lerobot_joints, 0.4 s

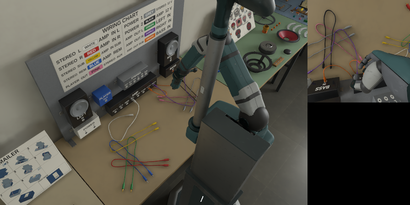R joints -78 46 107 1 -145, 213 562 192, 51 70 -50, -51 -22 -83, 10, tips 18 29 107, 18 65 108, 6 44 74. Torso joints 803. Base. Camera -663 -164 1326, 44 46 -77, 72 -70 0
{"j1.pos": -77.7, "j2.pos": 46.1, "j3.pos": 107.2, "j4.pos": 0.9, "j5.pos": -145.2, "grip.pos": 11, "thumb_x.pos": 17.6, "thumb_y.pos": 28.9, "thumb_z.pos": 106.9, "index_x.pos": 17.8, "index_y.pos": 64.5, "index_z.pos": 107.8, "middle_x.pos": 6.2, "middle_y.pos": 43.6, "middle_z.pos": 74.2, "t1.pos": 803.2, "forward.pos": 0.0, "left.pos": 0.0, "turn_left.pos": 0.0}

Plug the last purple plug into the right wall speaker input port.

{"j1.pos": -77.8, "j2.pos": 46.1, "j3.pos": 107.2, "j4.pos": 0.9, "j5.pos": -145.1, "grip.pos": 10, "thumb_x.pos": 17.7, "thumb_y.pos": 28.8, "thumb_z.pos": 107.0, "index_x.pos": 17.8, "index_y.pos": 64.7, "index_z.pos": 107.9, "middle_x.pos": 5.8, "middle_y.pos": 43.7, "middle_z.pos": 74.6, "t1.pos": 803.2, "forward.pos": 94.8, "left.pos": -0.1, "turn_left.pos": -0.1}
